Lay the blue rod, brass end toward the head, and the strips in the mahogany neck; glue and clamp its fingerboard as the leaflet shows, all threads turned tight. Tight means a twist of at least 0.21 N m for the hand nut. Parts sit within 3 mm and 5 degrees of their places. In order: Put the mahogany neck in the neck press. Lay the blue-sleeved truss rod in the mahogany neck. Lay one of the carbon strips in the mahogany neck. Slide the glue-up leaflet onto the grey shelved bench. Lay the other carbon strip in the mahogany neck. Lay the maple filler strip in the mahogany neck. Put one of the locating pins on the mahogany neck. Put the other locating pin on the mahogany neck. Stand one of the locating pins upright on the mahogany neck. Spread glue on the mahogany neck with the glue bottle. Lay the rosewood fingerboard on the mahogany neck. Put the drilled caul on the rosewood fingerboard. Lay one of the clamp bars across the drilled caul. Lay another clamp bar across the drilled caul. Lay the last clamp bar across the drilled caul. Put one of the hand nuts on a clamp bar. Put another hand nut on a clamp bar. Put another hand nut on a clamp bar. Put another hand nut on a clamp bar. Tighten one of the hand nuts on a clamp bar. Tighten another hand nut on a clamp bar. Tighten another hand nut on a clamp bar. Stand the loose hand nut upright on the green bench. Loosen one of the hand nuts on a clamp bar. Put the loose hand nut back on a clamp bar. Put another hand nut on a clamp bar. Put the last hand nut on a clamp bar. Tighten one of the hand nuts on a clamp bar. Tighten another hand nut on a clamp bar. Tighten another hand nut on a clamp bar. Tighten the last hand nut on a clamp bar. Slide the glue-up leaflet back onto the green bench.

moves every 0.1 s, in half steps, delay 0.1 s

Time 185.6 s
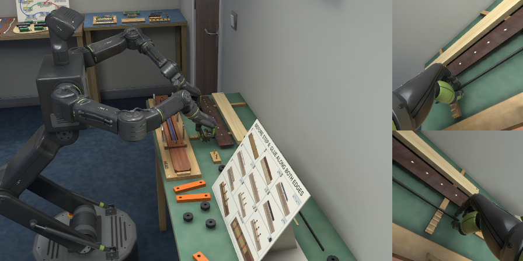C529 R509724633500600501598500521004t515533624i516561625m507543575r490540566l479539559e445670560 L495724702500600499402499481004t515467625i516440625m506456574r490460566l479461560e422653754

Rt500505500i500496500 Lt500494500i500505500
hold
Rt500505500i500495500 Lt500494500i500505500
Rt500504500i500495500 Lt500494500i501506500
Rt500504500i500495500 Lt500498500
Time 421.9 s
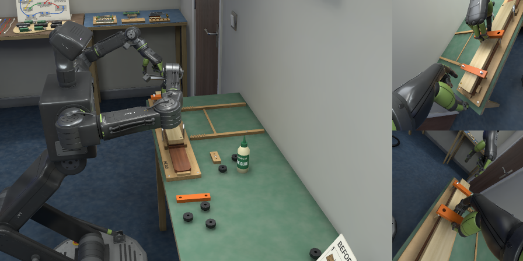C529 R466704672500600501480500598020t515530624i523565625m506565625r490543556l478542551e475665572 L447693727501600500407501537049t515497625i515410626m506456574r490460566l479461560e359676735

hold
hold
R499496497
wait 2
R499500497
R499502497
R500504496498504499500
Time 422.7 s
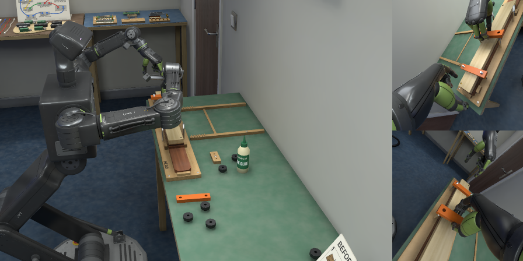C529 R466703671500600501479499598020t515530624i523565625m506565625r490543556l478542551e475665572 L448693727501600500407501537049t515497625i515410626m506456574r490460566l479461560e359676735

R499502494
R500500496500502500500
hold
R500498500
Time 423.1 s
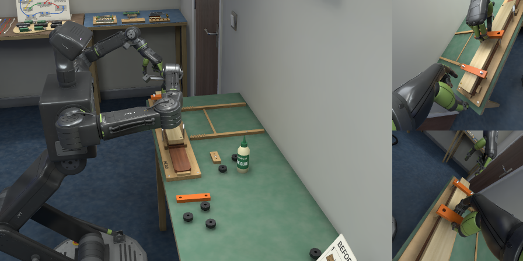C529 R466704671500600500481500598020t515530624i523565625m506565625r490543556l478542551e475665572 L447693727501600500407501537049t515497625i515410626m506456574r490460566l479461560e359676735

R499496502
R499496502
R497496501
R496498502
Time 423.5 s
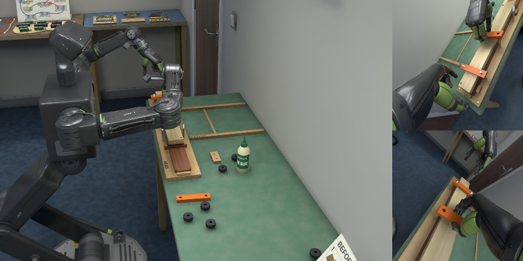C529 R466704671500600500481500598020t515530624i523565625m506565625r490543556l478542551e475665572 L447693727501600500407501537049t515497625i515410626m506456574r490460566l479461560e359676735

R494498501
hold
R494496498
R492496497
R493498496
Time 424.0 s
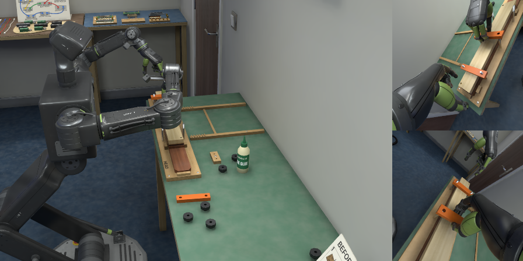C529 R466704671500600500482500598020t514530624i523565625m506565625r490543556l478542551e475665572 L448693727501600500407501537049t515497625i515410626m506456574r490460566l479461560e359676735

R496498495
hold
R499496494
R500498496
R499500497500498500500
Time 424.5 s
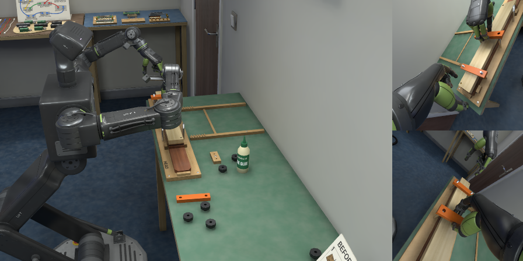C529 R466705671500600500482500598020t514530624i523565625m506565625r490543556l478542551e475665572 L447693727501600500407501537049t515497625i515410626m506456574r490460566l479461560e359676735

R499504502500496500500
hold
hold
hold
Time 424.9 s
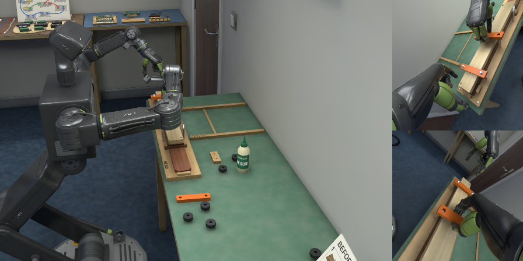C529 R466706671500600500480500598020t515530624i523565625m506565625r490543556l478542551e475666572 L447693727501600500407501537049t515497625i515410626m506456574r490460566l479461560e359676735

R497506498
R497516498
R498522499500502500500
R498520499
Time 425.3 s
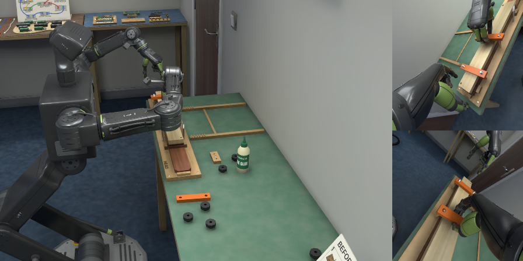C529 R466708671500600500480500598020t515530624i523565625m506565625r490543556l478542551e475667572 L448693727501600500407501537049t515497625i515410626m506456574r490460566l479461560e359676735

R497510498
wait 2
R498502499t502514496i500493498m500494498
Rt500501500i500500501m500499500
Rt500498500i500502500m500502500
Rt500496500i499504500m500504500
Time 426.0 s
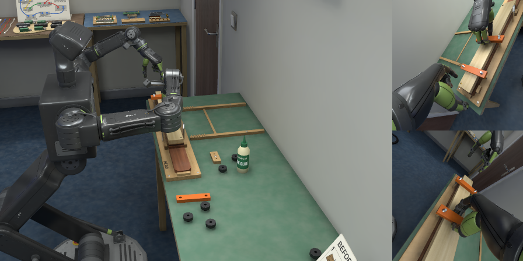C529 R466710672500600500481500598022t515529624i523565625m506565625r490543556l478542551e475669572 L447693727501600500407501537049t515497625i515410626m506456574r490460566l479461560e359676735

Rt500493500i500507500m500507500r500499502l500499501
Rt501493500m500505500r500498504l501497503
Rt501493500i501504500r500499503l501498505
Rt501494501i501503500r500499506
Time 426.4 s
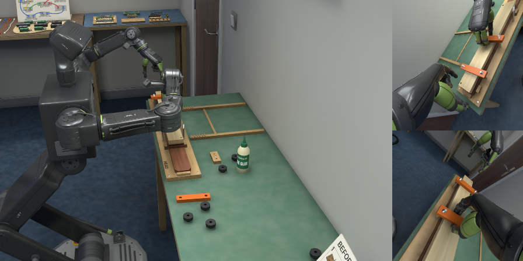C529 R466710672500600500481500598032t514524624i523571625m506571625r490542558l478540552e475669572 L447693727501600500407501537049t515497625i515410626m506456574r490460566l479461560e359676735

R498496496l500500502
R498484496r500499505l500501503
R501466487t500495500i500502500m500502500r500500502e500476496
R505448473t500499500i500501500r500500502l500500502
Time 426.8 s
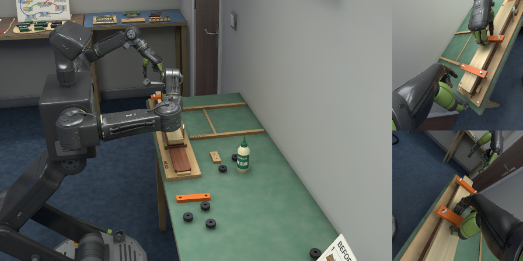C529 R466709672500600500481500598039t515519624i524573625m506572625r490540564l478539556e475668572 L448693727501600500407501537049t515497625i515410626m506456574r490460566l479461560e359676735

R512452444t500501500l500500501
R518472407500502500500
R524490383t500502500l501500501e512502394
R525498374e504504384
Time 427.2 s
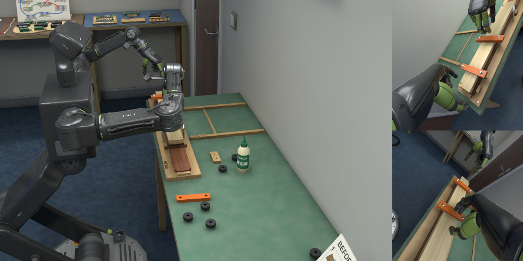C529 R469700660501600500481500598041t515518624i524575625m506574625r490540566l478540558e477664561 L447693727501600500407501537049t515497625i515410626m506456574r490460566l479461560e359676735

R525500374499502502500
R524500376l500499501
R524500376
R525500374e468512393
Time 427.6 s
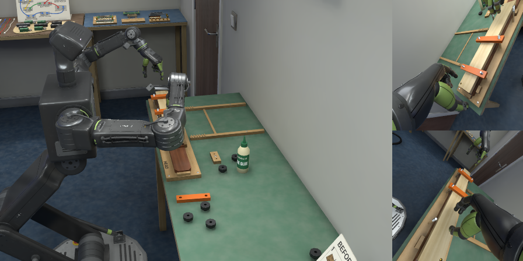C529 R475700634500600500483500598040t515519624i524575625m506574625r490540566l479539559e476666535 L448693727501600500407501537049t515497625i515410626m506456574r490460566l479461560e359676735

R525498374497502501500e460508394
R525498374e455512403
R527500375e447510408
R527500375500502500500
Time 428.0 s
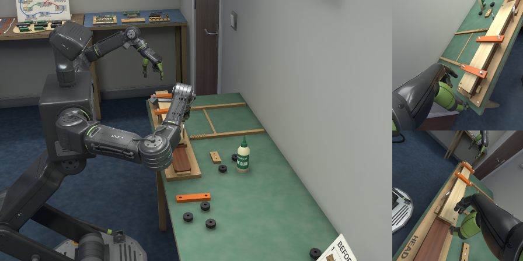C529 R481700607500600500484500599040t515519624i524575625m506574625r490540566l478539560e468669512 L447693727501600500407501537049t515497625i515410626m506456574r490460566l479461560e358676735

R525498374
R525498374
R527500375499502502500
R527500375
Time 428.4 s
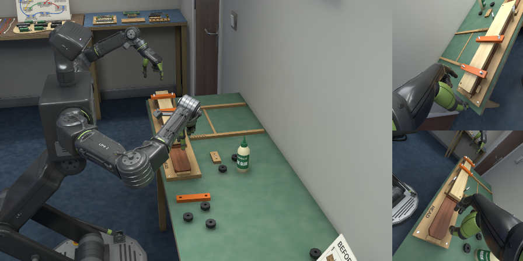C529 R487700580501600501485499599040t515519624i524575625m506574625r490540566l478539560e455671495 L447693727501600500407501537049t515497625i515410626m506456574r490460566l479461560e358676735

R527498375e448494455
R527498375497502501500
R525514386
R521542402
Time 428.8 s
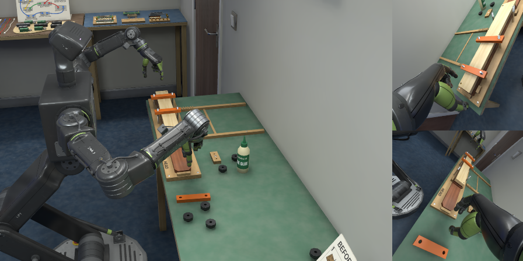C529 R493700554500600501486499599040t515519624i524575625m506574625r490540566l478539560e443671485 L447693727501600500407501537049t515497625i515410626m506456574r490460566l479461560e358676735

R514564433
R507576467
R502566489
R498546499
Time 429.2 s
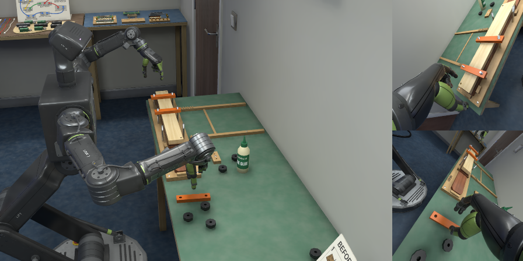C529 R497712539500600501486499599040t515519624i524575625m506574625r490540566l478539560e438674481 L447693727501600500407501537049t515497625i515410626m506456574r490460566l479461560e358676735

R499524502
R500508500
hold
hold
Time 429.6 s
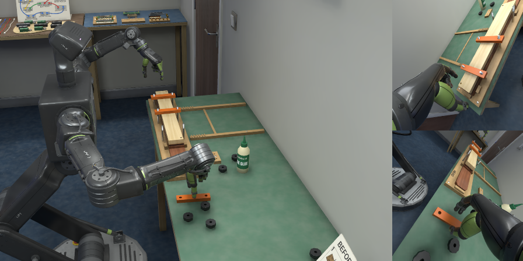C529 R497719539500600500486500599040t515519624i524575625m506574625r490540566l478539560e437675481 L447693727501600500407501537049t515497625i515410626m506456574r490460566l479461560e358676735

hold
hold
hold
R501498503
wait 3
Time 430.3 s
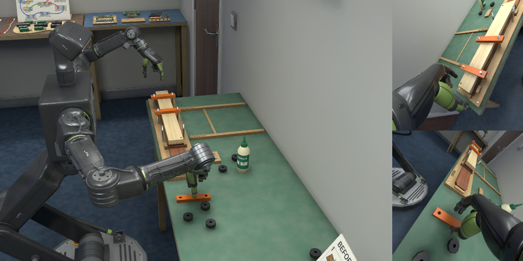C529 R497719539500600500487500599040t515519624i524575625m506574625r490540566l478539560e437675481 L447693727501600500407501537049t515497625i515410626m506456574r490460566l479461560e358676735

R498506499t500503500m500499500
R498514499t500507499i500497500m500497500r500500498l501501498
R497526501500502500500t500502500i500499500m500499500r500500499l501500500
R499532502t500506499i500497500m500497500r500500499l500500499
R499526502t500497500i500500501m500501500r500500501l500500501
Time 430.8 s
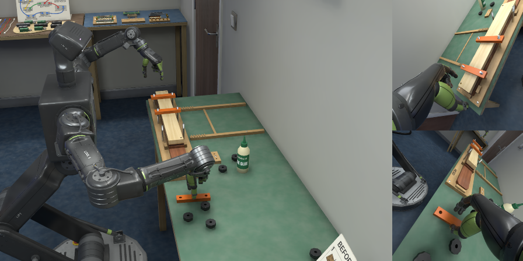C529 R497722539500600500487500599034t515524624i524573625m506572625r490540565l479539559e437676481 L447693727501600500407501537049t515497625i515410626m506456574r490460566l479461560e358676735

R500518500503500499500t500504500i500495500m500495500
R500508500t500509500i500488500m500489500
R500502500500500500500i500488500
Rt500501500i500500499m500501500
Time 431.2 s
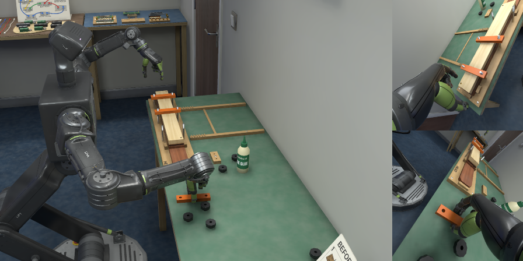C529 R497727539500600501487499599025t515527624i524567625m506567625r490540566l479539560e437677481 L447693727501600500407501537049t515497625i515410626m506456574r490460566l479461560e359676735

Rt501512496i499497498m499498497r500500498l500500498
Rt502523491i498492496m499493495r500500497
R498496499t503526490i498488496m499489495r500500497l501500497
R498486499t502523491i498487496m500488495r500500497
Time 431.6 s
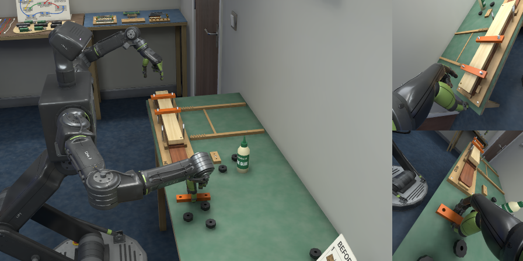C529 R497727539500600501487499599021t515530623i524566625m506566624r490540564l478539558e437677481 L447693727501600500407501537049t515497625i515410626m506456574r490460566l479461560e358676735

R500470500t502524491i498484495m500486495r500500497l501501498
R500444500r500500497l501501498
R499420502r500500497l500500498e504480500
R497404508l500500498e510476504
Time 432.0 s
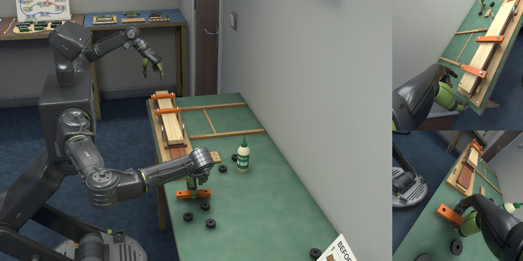C529 R497721539500600501487499599020t515530623i524566625m506566625r490540561l479540555e437676481 L447693727501600500407501537049t515497625i515410626m506456574r490460566l479461560e358676735

R494400520i498486496r500501497l500500498e516478508
R488412549e526482514
R482430581500498500500l500501498e537486523
R476458605e543492529
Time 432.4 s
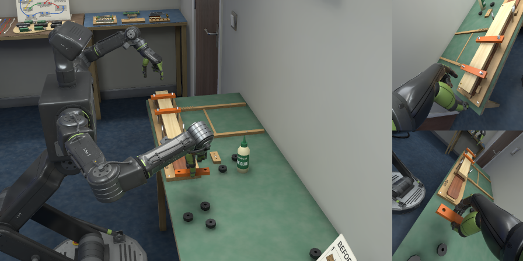C529 R495701545500600501487499599020t515530623i524566625m506565625r490541558l479540553e440671483 L447693727501600500407501537049t515497625i515410626m506456574r490460566l479461560e358676735

R475482619500498500500t502525490r500501499e549494535
R471496624500496500500e555494544
R470498626e558494551
R471498624503498499500r499501499l500501499e560496559
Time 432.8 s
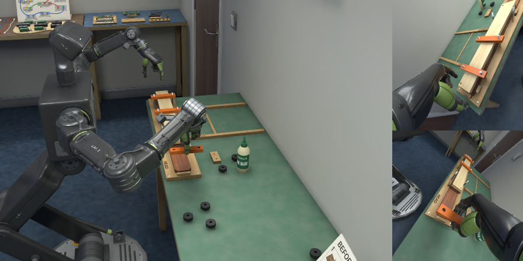C529 R490695569500600499485501599020t515530623i524566625m506566625r490542557l478541551e451670491 L447693727501600500407501537049t515497625i515410626m506456574r490460566l479461560e358676735

R471498624503498499500e561490569
R471500624502496501500
R471498624
R471496624501498498500
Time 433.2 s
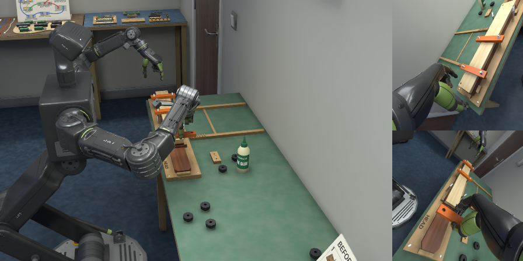C529 R483696596500600499483501598020t515530623i524566625m506566625r490542556l478542551e464668506 L447693727501600500407501537049t515497625i515410626m506456574r490460566l479461560e359677735

R471498624501498498500e547486598
R473498618503496499500e539484600
R475500607e528486594
R481508578e517494570
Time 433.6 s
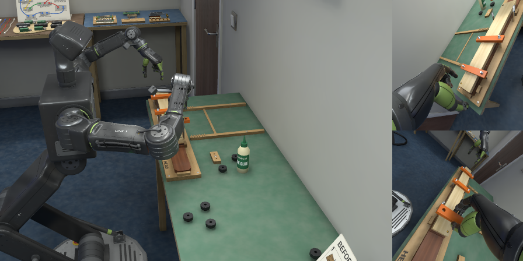C529 R477696623500600499480501598020t515530623i524566625m506566625r490542556l478542551e474665527 L448693727501600500407501537049t515497625i515410626m506456574r490460566l479461560e358676735

R488516549
R496518521501500498500
R498516503
R499508497
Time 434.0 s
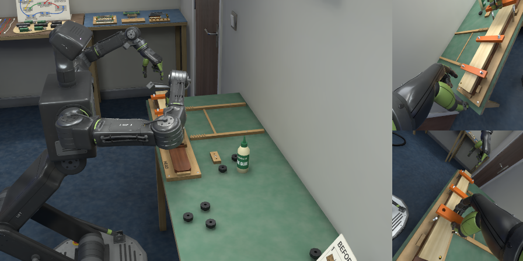C529 R474699636500600499480501598020t515530623i524566625m506566625r490542556l478542551e477665538 L447693727501600500407501537049t515497625i515410626m506456574r490460566l479461560e358676735

hold
hold
hold
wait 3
R499498494
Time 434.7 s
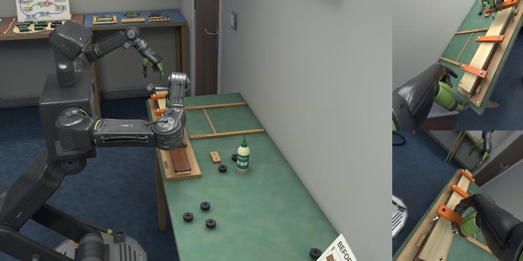C529 R474700636500600499480501598020t515530623i524566625m506566625r490542556l478542551e477666538 L448693727501600500407501537049t515497625i515410626m506456574r490460566l479461560e358676735

hold
hold
hold
R499500490502500501500
R499504483503498502500
